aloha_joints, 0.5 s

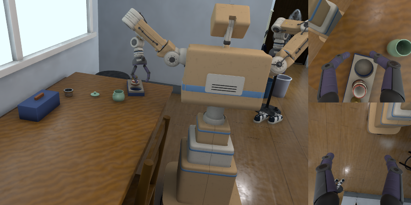R joints 156 42 -139 106 -84 43 45, 336 -381 193, -10 0 -100, 0 100 0, 126, tips 0 -74 146, 0 74 147. L joints 9 129 -22 128 -69 45 56, 130 458 109, -38 -21 -90, -48 87 0, 50, tips 0 33 146, 0 -33 147. Torso joints 357. Base. Camera -1412 269 698, 90 6 -43, 10 -99 7
[0.162, 2.259, -0.376, 2.233, -1.203, 0.780, 0.980, 0.39, 0.000, 0.033, 0.146, 0.000, -0.033, 0.147, 2.715, 0.741, -2.419, 1.847, -1.466, 0.754, 0.786, 1.00, 0.000, -0.074, 0.146, 0.000, 0.074, 0.147, 0.357, 0.000, 0.000, 0.000]

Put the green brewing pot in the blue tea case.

[-0.104, 2.339, -0.369, 2.119, -1.283, 0.746, 0.575, 0.62, 0.000, 0.047, 0.146, 0.000, -0.047, 0.147, 2.716, 0.741, -2.419, 1.847, -1.466, 0.754, 0.786, 1.00, 0.000, -0.074, 0.146, 0.000, 0.074, 0.147, 0.357, 0.000, 0.000, 0.000]
